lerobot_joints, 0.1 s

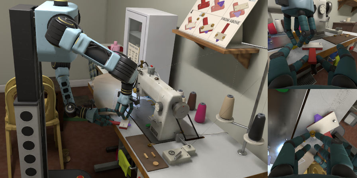R joints 66 17 -109 89 68 -63 -141, 371 -20 36, -4 4 -100, -76 -65 0, 11, tips 18 -13 131, 19 14 131, -19 12 131, -19 -12 131. L joints -13 6 -64 65 -121 -58 -140, 302 -43 25, 95 -30 -8, -30 -96 0, 112, tips 19 70 129, 19 -59 132, -19 -18 131, -19 18 131. Torso joints 787. Base. Camera 178 -1288 738, 17 90 -39, 99 -15 8
{"right_j1.pos": 65.8, "right_j2.pos": 17.5, "right_j3.pos": -109.1, "right_j4.pos": 89.3, "right_j5.pos": 67.6, "right_j6.pos": -63.2, "right_j7.pos": -140.7, "right_grip.pos": 10, "right_thumb_x.pos": 18.2, "right_thumb_y.pos": -12.9, "right_thumb_z.pos": 131.5, "right_index_x.pos": 18.6, "right_index_y.pos": 14.3, "right_index_z.pos": 131.3, "right_middle_x.pos": -18.6, "right_middle_y.pos": 12.3, "right_middle_z.pos": 130.9, "right_ring_x.pos": -18.6, "right_ring_y.pos": -12.3, "right_ring_z.pos": 130.7, "left_j1.pos": -13.3, "left_j2.pos": 6.2, "left_j3.pos": -63.7, "left_j4.pos": 65.1, "left_j5.pos": -121.1, "left_j6.pos": -57.7, "left_j7.pos": -140.0, "left_grip.pos": 100, "left_thumb_x.pos": 18.6, "left_thumb_y.pos": 70.4, "left_thumb_z.pos": 129.1, "left_index_x.pos": 18.6, "left_index_y.pos": -59.0, "left_index_z.pos": 131.9, "left_middle_x.pos": -18.6, "left_middle_y.pos": -17.6, "left_middle_z.pos": 130.6, "left_ring_x.pos": -18.6, "left_ring_y.pos": 17.5, "left_ring_z.pos": 130.7, "t1.pos": 787.3, "forward.pos": 0.0, "left.pos": 0.0, "turn_left.pos": 0.0}

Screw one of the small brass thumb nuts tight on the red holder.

{"right_j1.pos": 65.3, "right_j2.pos": 17.5, "right_j3.pos": -108.6, "right_j4.pos": 89.0, "right_j5.pos": 67.3, "right_j6.pos": -63.3, "right_j7.pos": -137.5, "right_grip.pos": 12, "right_thumb_x.pos": 19.1, "right_thumb_y.pos": -14.2, "right_thumb_z.pos": 131.1, "right_index_x.pos": 18.6, "right_index_y.pos": 15.5, "right_index_z.pos": 131.0, "right_middle_x.pos": -18.6, "right_middle_y.pos": 8.3, "right_middle_z.pos": 131.9, "right_ring_x.pos": -18.6, "right_ring_y.pos": -8.3, "right_ring_z.pos": 131.7, "left_j1.pos": -13.3, "left_j2.pos": 6.2, "left_j3.pos": -63.7, "left_j4.pos": 65.1, "left_j5.pos": -121.1, "left_j6.pos": -57.7, "left_j7.pos": -140.0, "left_grip.pos": 100, "left_thumb_x.pos": 18.6, "left_thumb_y.pos": 69.9, "left_thumb_z.pos": 129.2, "left_index_x.pos": 18.6, "left_index_y.pos": -58.0, "left_index_z.pos": 131.9, "left_middle_x.pos": -18.6, "left_middle_y.pos": -4.3, "left_middle_z.pos": 125.8, "left_ring_x.pos": -18.6, "left_ring_y.pos": 4.2, "left_ring_z.pos": 125.9, "t1.pos": 787.3, "forward.pos": -0.1, "left.pos": -0.1, "turn_left.pos": 0.0}
